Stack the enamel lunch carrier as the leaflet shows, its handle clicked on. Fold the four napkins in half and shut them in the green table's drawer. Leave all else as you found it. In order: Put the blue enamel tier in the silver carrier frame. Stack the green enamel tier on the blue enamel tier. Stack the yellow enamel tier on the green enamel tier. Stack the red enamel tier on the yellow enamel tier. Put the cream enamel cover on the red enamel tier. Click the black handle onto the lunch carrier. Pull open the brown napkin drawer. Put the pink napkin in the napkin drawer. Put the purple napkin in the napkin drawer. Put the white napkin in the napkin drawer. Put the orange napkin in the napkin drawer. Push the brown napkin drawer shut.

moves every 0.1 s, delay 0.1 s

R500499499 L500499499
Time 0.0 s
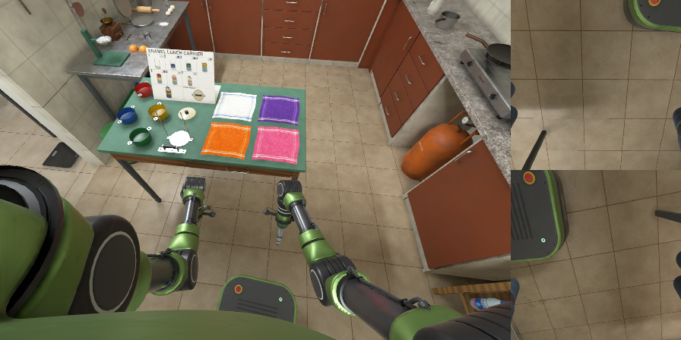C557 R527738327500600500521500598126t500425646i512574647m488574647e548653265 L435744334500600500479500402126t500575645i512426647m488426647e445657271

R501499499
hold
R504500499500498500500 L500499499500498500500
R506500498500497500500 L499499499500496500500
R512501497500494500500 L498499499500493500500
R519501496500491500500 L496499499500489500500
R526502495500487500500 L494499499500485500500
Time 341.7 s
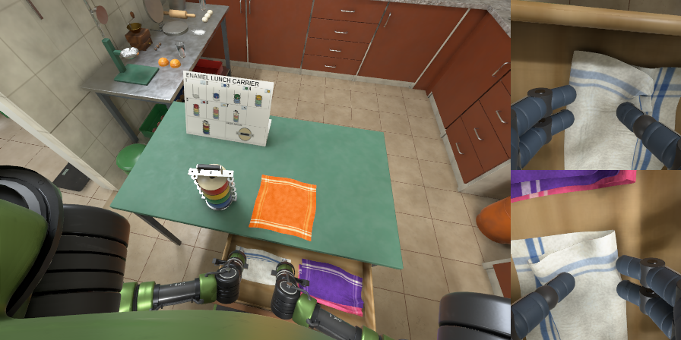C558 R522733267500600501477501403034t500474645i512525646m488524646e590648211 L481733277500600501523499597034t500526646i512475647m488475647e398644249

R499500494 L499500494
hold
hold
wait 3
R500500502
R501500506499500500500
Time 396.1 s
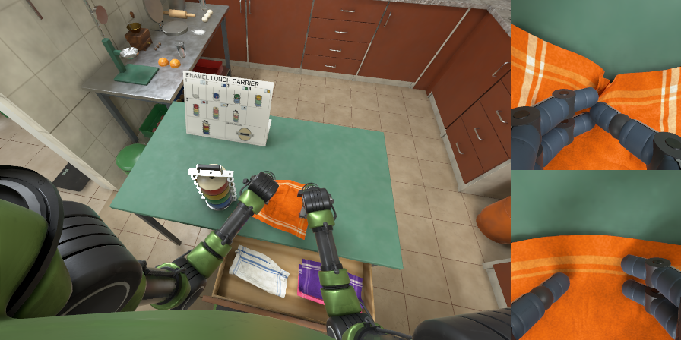C558 R549709332500600500477500403043t500469646i512529646m488529646e554658228 L509704341500600500523500597000t500500640i512496645m488496645e449657259

Ri500501500 Lt500482487i500517490m500517490
Lt500490493i500511495m500511495
Rt500503500i500498500m500498500 Lt500495497i500505498m500505498
Rt500505500i500496500m500496500 Lt500501500i500501500m500501500
Lt500506503i500496502m500496502
Rt500505500i500495500m500495500 Lt500509504i500493503m500493503
Rt500506500i500495500m500495500 Li500494503m500494503
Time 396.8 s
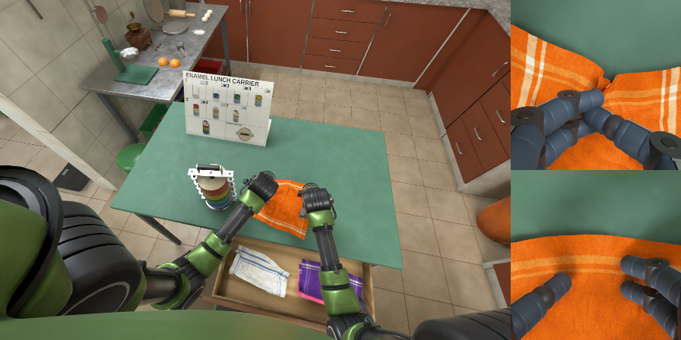C558 R549709332500600501477501403038t500472646i512527646m488526646e554658228 L509704341500600500523500597000t500499639i512497644m488497645e449657259

Ri500495500
Rt500506499i500495500m500495500 Lm500496502
Rt500500499i500495500m500496500 Lt500499500i500501499m500501499
Ri500495500m500496500 Lt500484491i500514493m500514493
Rt500498500i500495500m500496500 Lt500472481i500524486m500524485
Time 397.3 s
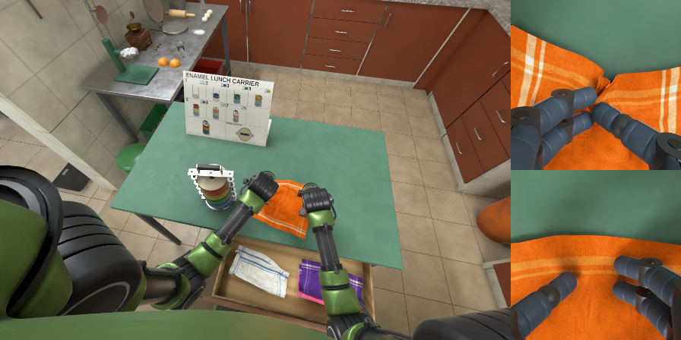C558 R549709331500600500477501403028t500475645i512522646m488520646e554658228 L509704341500600500523500597000t500504642i512493646m488493647e449657258

Ri500495500m500496500 Lt500473480i500524485m500524485
Ri500495500m500495500 Lt500482488i500516490m500517490
Ri500499500m500495500 Lt500490494i500510495m500511495
Rm500495500 Lt500496498i500505498m500505498
Rm500495500 Lt500501501i500500501m500501501
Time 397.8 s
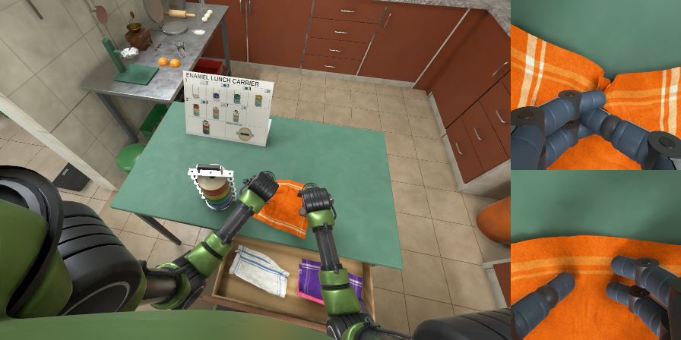C558 R549709332500600500477500403027t500474645i512521647m488514646e554658229 L509704342500600500523500597000t500496637i512499643m488499643e449657259

Ri500499500m500495500 Lt500506503i500496502m500496502
Ri500499500m500495500 Lt500510504i500493503m500493503
Rt500503499i500497499m500497499 Lt500509504i500493503m500494503
R500502500500500500500t500519494i500486495m500486494
Rt500504500i500495500m500499499
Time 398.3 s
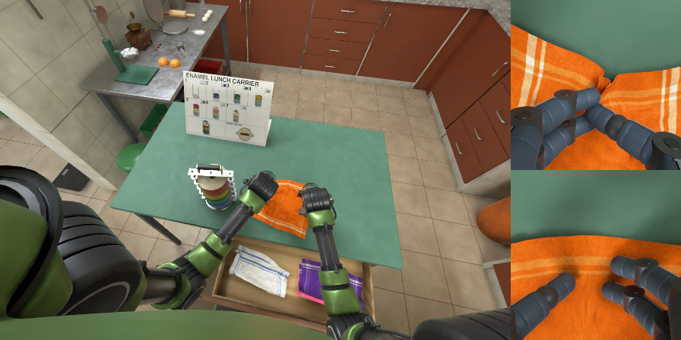C558 R549709332500600500478500403018t500479644i512517646m488509646e554658229 L509704342500600500523500597000t500504641i512492647m488493647e449657259

Rt500502501m500501501 Lt500492496i500507496m500507496
Rt500499503i500500502 Lt500477486i500520489m500519489
Ri500498501 Lt500469478i500527484m500527483
Rt500503501i500497501 Lt500478485i500520489m500520488
Rt500504500i500496500 Lt500487491i500513493m500514493
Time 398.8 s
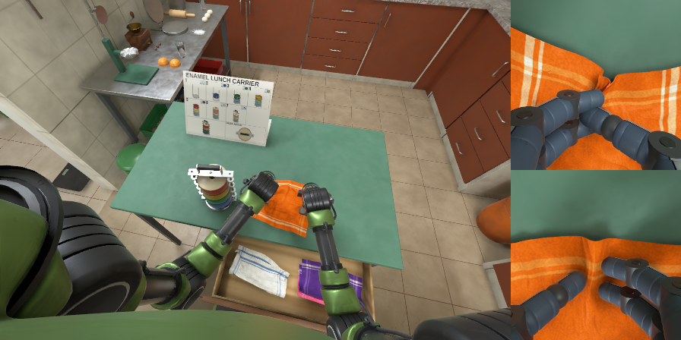C558 R549709332500600500478500403011t500483646i512513646m488509646e554658229 L509704341500600500523500597000t500494637i512499643m488499643e449657258

Rt500505500i500496500 Lt500494496i500507497m500508497
Rt500505500i500495500 Lt500499499i500503499m500503499
Rt500505500i500495500 Lt500504502i500498502m500499501
Rt500505500i500499500 Lt500509504i500493503m500494503
Rt500505500 Lt500509504i500493503m500493503
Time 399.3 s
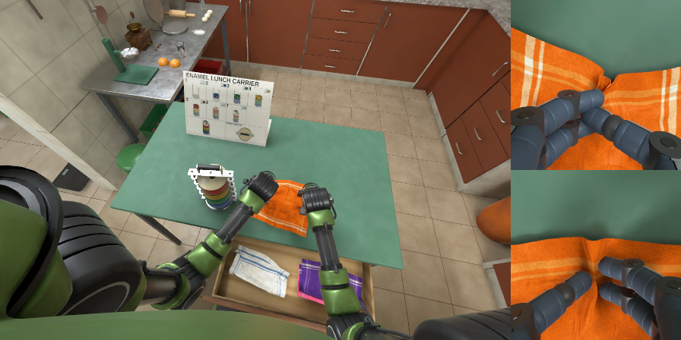C558 R549709332500600500477500403004t500489646i512511647m488510647e554658229 L509704341500600500523500597000t500498638i512497645m488498645e449657259

Rt500505500 Lt500509504i500493503m500494503
Rt500506500
Rt500506500 Lt500505502i500497501
Rt500506500 Lt500491495i500508496m500507496
Rt500516491i500487494m500486494 Lt500477486i500520489m500519489
